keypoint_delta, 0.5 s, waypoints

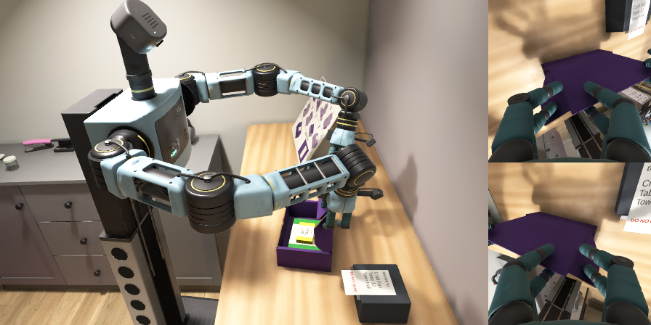R 171 600 725, -9 91 41, -9 40 -91, 35, tips 18 -30 131, 19 22 130, -19 30 131, -19 -29 131. L 220 599 920, -27 91 -32, -35 -41 -84, 29, tips 18 28 130, 19 -17 129, -19 -28 131, -19 29 131. Base. Camera 1643, -5 51 86, 100 9 0

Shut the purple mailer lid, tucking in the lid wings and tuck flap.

R471514503532465543504499525t500496500i500512501m500512499r500489500 L474515512506462440494502479t500506501i500484502m500485499r500511499 B500500500
